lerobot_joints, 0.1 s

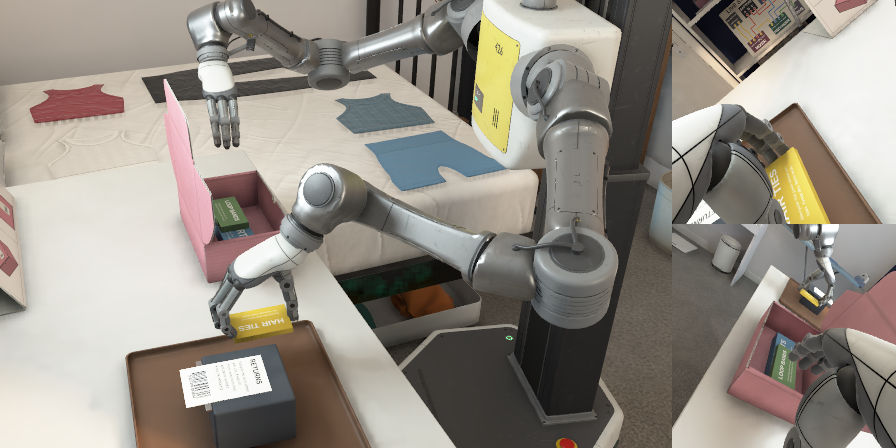R joints 50 39 -21 98 93 -94 -39, 635 -149 919, 0 9 -100, -7 99 9, 104, tips 7 -23 126, 25 126 126, 7 126 128, -11 126 123. L joints 25 72 -29 122 43 -73 59, 608 413 863, 2 1 -100, -99 -16 -2, 85, tips 10 3 134, 25 -98 136, 7 -99 135, -12 -94 131. Torso joints 630. Base. Camera 632 1354 1578, -13 -85 -51, -99 14 1
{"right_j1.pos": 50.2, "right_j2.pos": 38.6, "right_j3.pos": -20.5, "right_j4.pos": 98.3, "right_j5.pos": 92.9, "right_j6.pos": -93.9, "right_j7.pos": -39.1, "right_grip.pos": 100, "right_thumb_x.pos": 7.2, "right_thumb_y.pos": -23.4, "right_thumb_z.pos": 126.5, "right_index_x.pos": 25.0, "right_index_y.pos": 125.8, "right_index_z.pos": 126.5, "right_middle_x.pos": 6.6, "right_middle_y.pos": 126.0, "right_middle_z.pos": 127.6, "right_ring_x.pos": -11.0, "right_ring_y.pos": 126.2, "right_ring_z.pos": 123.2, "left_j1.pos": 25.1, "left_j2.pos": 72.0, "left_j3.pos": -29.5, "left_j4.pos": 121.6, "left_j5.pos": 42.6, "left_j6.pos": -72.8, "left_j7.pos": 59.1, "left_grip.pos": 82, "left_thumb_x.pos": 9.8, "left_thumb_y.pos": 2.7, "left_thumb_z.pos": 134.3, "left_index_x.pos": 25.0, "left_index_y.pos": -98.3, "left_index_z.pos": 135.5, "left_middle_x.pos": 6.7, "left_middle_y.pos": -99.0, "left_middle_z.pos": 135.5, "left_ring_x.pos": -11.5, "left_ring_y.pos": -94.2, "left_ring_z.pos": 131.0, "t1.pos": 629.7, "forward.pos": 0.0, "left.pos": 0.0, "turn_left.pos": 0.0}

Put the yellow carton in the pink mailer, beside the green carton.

{"right_j1.pos": 50.2, "right_j2.pos": 38.6, "right_j3.pos": -20.6, "right_j4.pos": 98.3, "right_j5.pos": 92.9, "right_j6.pos": -93.9, "right_j7.pos": -39.1, "right_grip.pos": 100, "right_thumb_x.pos": 7.6, "right_thumb_y.pos": -23.0, "right_thumb_z.pos": 126.4, "right_index_x.pos": 25.0, "right_index_y.pos": 125.9, "right_index_z.pos": 126.4, "right_middle_x.pos": 6.6, "right_middle_y.pos": 125.7, "right_middle_z.pos": 127.6, "right_ring_x.pos": -11.0, "right_ring_y.pos": 126.2, "right_ring_z.pos": 123.1, "left_j1.pos": 27.5, "left_j2.pos": 74.0, "left_j3.pos": -27.7, "left_j4.pos": 122.7, "left_j5.pos": 46.9, "left_j6.pos": -75.1, "left_j7.pos": 58.7, "left_grip.pos": 68, "left_thumb_x.pos": 8.8, "left_thumb_y.pos": -10.0, "left_thumb_z.pos": 135.5, "left_index_x.pos": 24.4, "left_index_y.pos": -91.5, "left_index_z.pos": 135.9, "left_middle_x.pos": 6.5, "left_middle_y.pos": -95.2, "left_middle_z.pos": 135.4, "left_ring_x.pos": -11.6, "left_ring_y.pos": -93.5, "left_ring_z.pos": 131.0, "t1.pos": 629.6, "forward.pos": 0.0, "left.pos": 0.2, "turn_left.pos": 0.0}
